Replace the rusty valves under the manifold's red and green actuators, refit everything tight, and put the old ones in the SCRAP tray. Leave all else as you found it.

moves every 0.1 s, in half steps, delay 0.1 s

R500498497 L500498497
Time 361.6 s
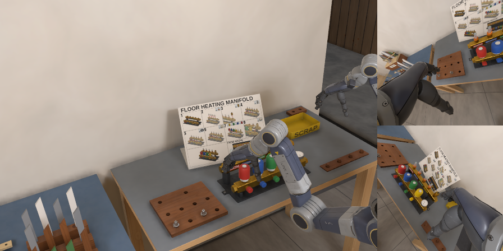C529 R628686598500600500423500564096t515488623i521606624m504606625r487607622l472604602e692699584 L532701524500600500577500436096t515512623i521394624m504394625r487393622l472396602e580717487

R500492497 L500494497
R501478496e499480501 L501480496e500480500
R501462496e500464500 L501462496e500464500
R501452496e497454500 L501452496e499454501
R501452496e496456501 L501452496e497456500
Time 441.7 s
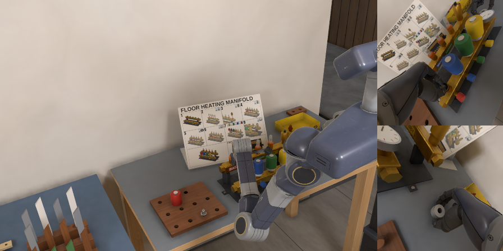C529 R632773653500600500416500554040t514519624i524575626m506574625r490540566l478539560e710693594 L540750586500600500494500400003t515466624i516442626m506455563r489457556l478458551e535734491

hold
L502502496
hold
L499502497
hold
Rt501504500i500494499m500496500 Lt501494498i501507498
Rt501505500i500493499m500495500 Lt500498499i500502499
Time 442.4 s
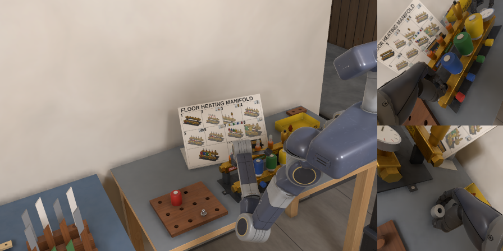C529 R632773653500600500416500554040t515519624i524574626m506574625r490540566l478539560e710693594 L540751586500600500494500400003t515466624i516442626m506455563r489457556l478458551e535735491

Ri500494500 Lt500501500i500499500
Rt500504500i500496500m500495500 Lt500502500i500498500
Rt500499500i499501500m500495500 Lt500503500i500497500
Rm500495500 Lt500504500i499496500
Rt501510498i499495499m500498499r500500499l500501499 Lt500507500i499492500m500501505r500502504l501502503
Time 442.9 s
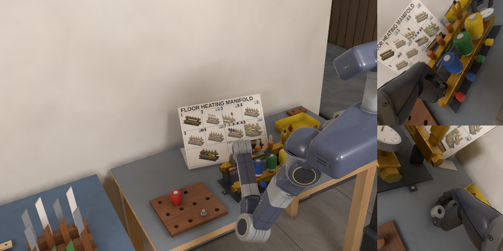C529 R632773653500600500416500554032t515521625i523569625m506567626r490540566l478539560e710693594 L540751586500600500494500400008t514470624i516439625m506455563r489457556l478458551e535735491

R501498498t501519496i499490498m500495498r500500497l501500497 Lt500505500m500501504r500501504l501503504
Rt501514497i500493499m500497498l501501497 Lt501501500i500497500m500501507r500502507l500501503
Rt501514497i499493499m500494498r500500497 Lm500500504l500500502
R499496497t501516496i499491498m499493497r500500497l501501497 L501494498i500501500m500499504r500501505l500500502
R499486497t501517496m499492497e500486504 L501476498m500500502r500500502e480488508
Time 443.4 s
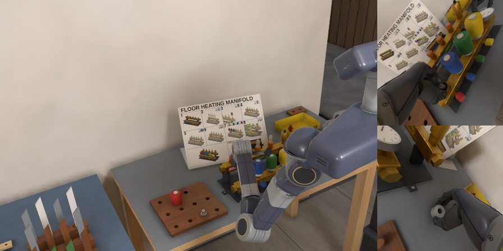C529 R632773653500600500416500554028t515525624i524567626m507568625r490540563l479540557e710693594 L540751586500600500494500400014t515473624i515433626m507456570r490460563l478460555e536735491

R499472497t501519495i499489497m500491497r500500497l500500498 L499458497m500500502r500500502l500500502e469480514
R496450494m500490497r500501497l500500498 L495452496m500500502
R491430491t502520494l500500498 L489456495l501500502
R479414483r500501497l500501498e509444509 L469466490m499500502
R468408474t502521494i498490497m500490496l500501498e502436514 L445478485
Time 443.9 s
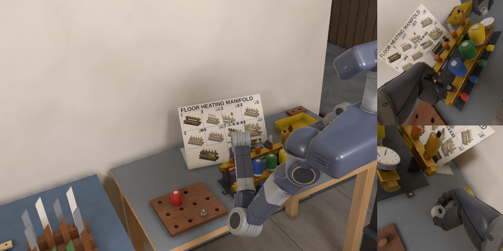C529 R631761652500600500416500554026t515525624i525566625m506567625r490541558l479540553e712686594 L538741586500600500494500400014t515473624i515433626m507456573r490460566l478460558e529731494

R453412464t502522494i498489497m500489496r500501498e494440517 L418486481l500501501
R441420456t503525492i497487496m500488495l500501499e486448520 L405490477m500500501
R433432450r500501499e477452525 L400492477
R431442445e469458527 L398496476
R426452442e458466533 L400498477
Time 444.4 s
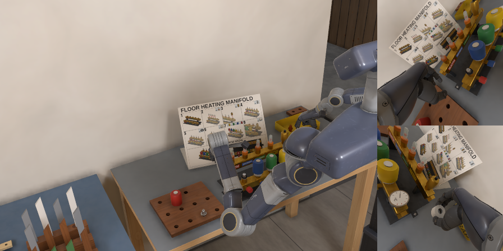C529 R616740641500600500416500554026t515525624i524566625m506567625r490542556l478542551e710671599 L515738581500600500494500400014t515473624i515433626m506456574r490460566l478461559e523726490

R422460441 L400498477
R420464440 L400500477
R421470438e434488537 L400506477
R419476437e425488537 L402510478
R417480436e417494535 L405516477499498502500
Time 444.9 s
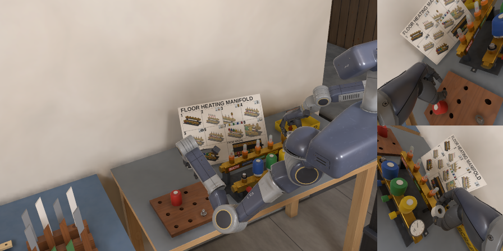C529 R595730626500600500416500554026t515525624i524566625m506567625r490542556l478542551e696664608 L487739575501600500494500400014t515473624i515433626m506456574r490460566l478461559e517720488

R417482436e409500532 L411528477
R417486436e403500527 L425538482
R417490436e399498521 L451542487
R417492436e392504513 L477542493
R419492437e395504505 L493524497
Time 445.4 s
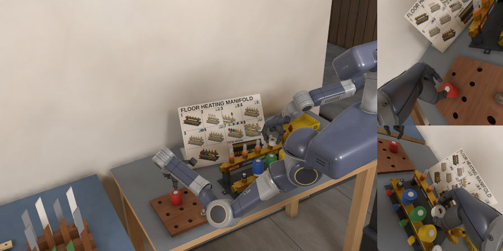C529 R569726607500600500416500554026t515525624i524566625m506567625r490542556l478542551e666663617 L467749571500600500495500400014t515473624i515433626m506456574r490460566l478461559e512715489

R420496435e391506497 L501508498
R419500437e392506489
R421506438e398506482
R429526444
R440544454502502501500
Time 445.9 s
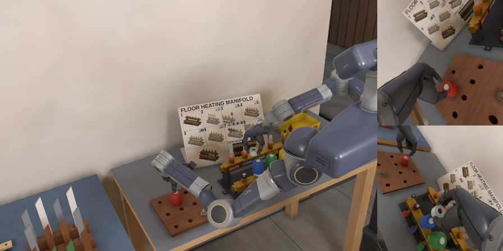C529 R546728591500600500416500554026t515525624i524566625m506567625r490542556l478542551e638665614 L466750571500600500495500400014t515473624i515433626m506456574r490460566l478461559e513715489

R460570468
R477580483e464548483
R495572493e485540490
R502554496e494530495
R504528500e497518496
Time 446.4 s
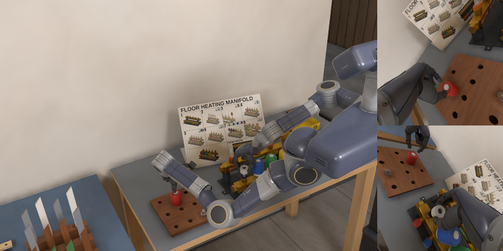C529 R540745586501600501416500555026t515525624i524566625m506567625r490542556l478542551e629675610 L466751571500600500495500400014t515473624i515433626m506456574r490460566l478461559e513715489

R503508499e500504500
hold
hold
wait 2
R504498500 L504498500
R505498503 L505496503
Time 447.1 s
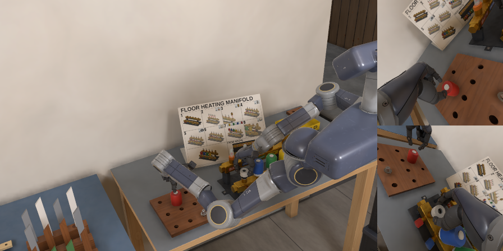C529 R540748586500600501416500555026t515525624i524566625m506567625r490542556l478542551e629677610 L466750571500600500495500400014t515473624i515433626m506456574r490460566l478461559e513716489

hold
L504498500
hold
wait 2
Lt500506501i500492501m500500506
Lt499519502i500479502m499493527
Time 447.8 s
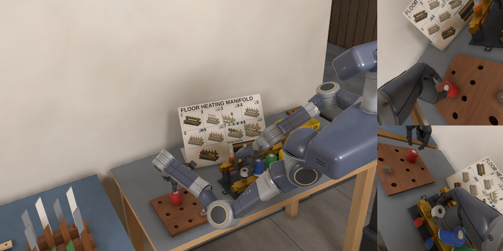C529 R540748586500600501416500555026t515525624i524566625m506567625r490542556l478542551e629677610 L467750571500600500495500400014t515473624i515433626m506456574r490460566l478461559e513716490

Lt500531500i506469500m498467545
Lt500532498i506473498m499445541
Li505483497m501449521
Lt500510498i504492498m502469504
Lm502487499
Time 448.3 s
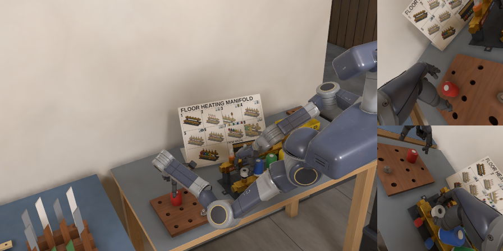C529 R540748586500600501416500555026t515525624i524566625m506567625r490542556l478542551e629677610 L467750571500600500495500400093t515509624i521397625m505406626r490460566l478461559e513716490

hold
R504500497 L503502499t500494501i500506501m500506500
R503504495 L500516500t500486501i500512501m500512500
R503508495497498501500 L500532500t500485501i500513500m500512500
R502510496 L500540500t500488500i500511500m500512500
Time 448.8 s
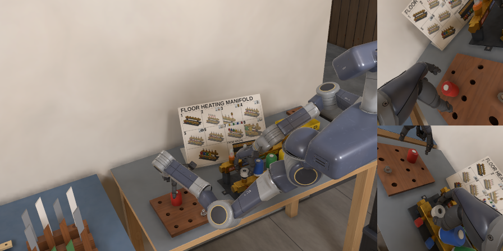C529 R540748586500600501416500555026t515525624i524566625m506567625r490542556l478542551e629677610 L467752571500600500495500400089t515505624i523402626m506401625r490460566l478461559e513716490

R503512499500500500500 L502540501502502501500t500488500i500512500m500512500
R503510499 L503532499t500493500i500506500m500511500
R503508499i498486496 L504524497t500494500i500505500m500505500
R503504499 L503510499t500499500i500501500m500501500
Lt500491500i500505500m500503500r500499499l501500499
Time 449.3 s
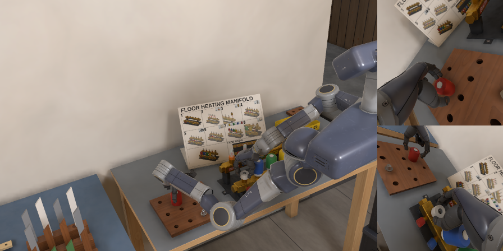C529 R540751586500600500416500554026t515525624i524566625m506567625r490542556l478542551e629679610 L466762571500600500494500400057t515489624i523416625m506418625r490460566l478461559e515719491

L502498501t500501500i501500500m500501500r500499500l501500500
Lt501491499i500505500m500506499r500500499l501500499
R503498499500500500500 L503498499t500502500i500501500m500501500r500500501l500500501
Lt500502500m500499500
Li500499500
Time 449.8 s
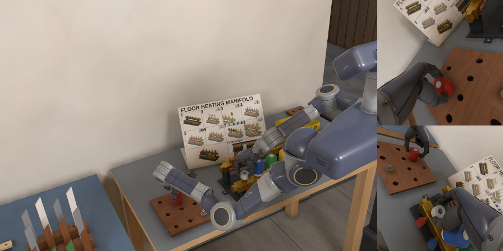C529 R540751586500600500416500554026t515525624i524566625m506567625r490542556l478542551e629679610 L466762571500600500494500400046t515482624i524421625m506422625r490460565l479461559e515719491

R503500499 Li500499500
Rt502519495i498489497m500491497
Rt501507499i499496499m500497499
Rt500499500i500501500m500501500
Rt500498500i500502500m500502500
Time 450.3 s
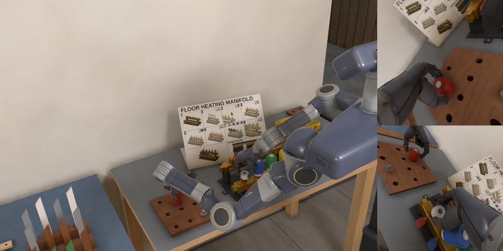C529 R540751586500600500416500554028t515524625i524566625m506567625r490542556l478542551e629679610 L466762571500600500494500400052t515486624i524420625m506419625r490460566l479461560e516719491

Rt500498500i500503500m500503500
Rt500497500i500504500m500504500
Rt500497500i500506500m500504500r500500503l500498504
Rt500498500i500504500r500499504l500499503
Rr500498507l501498505
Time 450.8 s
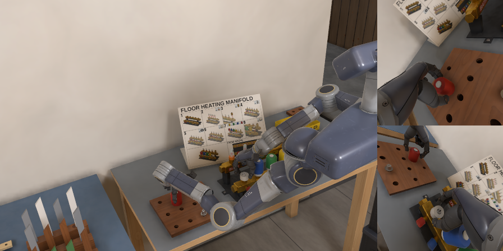C529 R540751586500600500416500554037t515520625i524572626m506573625r490542558l478541553e629679610 L466762571500600500494500400052t515486624i524420625m506419625r490460566l479461560e516719491

Rr500500504l500500503
R502500501500502500500t500501500r500500504l500500503
R505504504506510496500l500500502
R505508507513520491500
R495506502515524487500r500500502l501500501
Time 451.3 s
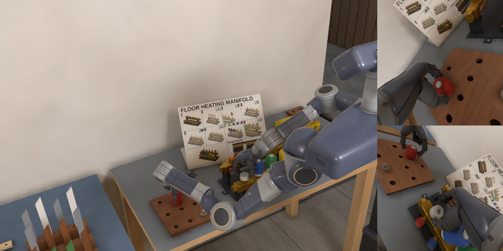C529 R540752586502600503419500559038t515520625i524573626m506573625r490541564l478540558e628679609 L466762571500600500494500400052t515486624i524420625m506419625r490460566l479461560e516719491

R486502493515524487500r500499501l501500501
R492498480514524489500r500499501
R503498475512524488500l500499501e446498459
R523500484513524486500e460494468
R536498499513524486500
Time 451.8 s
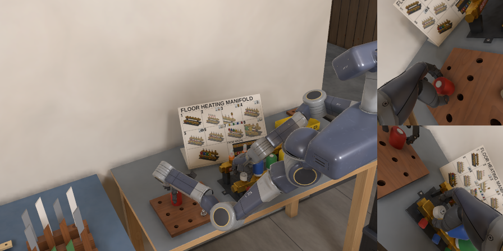C529 R539752584516598513435500576039t515520625i524573626m506575625r490540566l479539559e613679600 L466762571500600500494500400052t515486624i524420625m506419625r490460566l479461560e516719491

R533500518511524485500
R521502530510522485500m500496500
R495502529505514489500i498493499
R472500518
R464500496i500499500
